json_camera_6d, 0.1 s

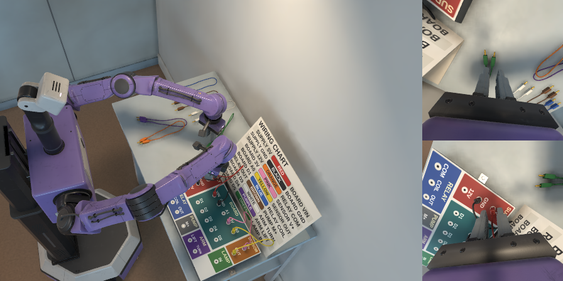R -5 126 1535, -22 47 86, 33 -79 52, 22. L -2 -21 1637, -6 53 85, -79 -54 28, 18. Base. Camera 1454, 6 -53 -84
{"right": {"position": [-0.005, 0.126, 1.535], "rotation": [-0.919, -0.395, -0.019, 0.329, -0.791, 0.516], "gripper": 0.022}, "left": {"position": [-0.002, -0.021, 1.637], "rotation": [-0.606, 0.653, -0.454, -0.793, -0.541, 0.280], "gripper": 0.018}, "base": [0.000, 0.000, 0.000]}

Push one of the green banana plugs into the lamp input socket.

{"right": {"position": [0.001, 0.102, 1.481], "rotation": [-0.918, -0.395, -0.020, 0.329, -0.791, 0.516], "gripper": 0.022}, "left": {"position": [-0.003, -0.021, 1.637], "rotation": [-0.606, 0.653, -0.454, -0.793, -0.541, 0.280], "gripper": 0.018}, "base": [0.000, 0.000, 0.000]}
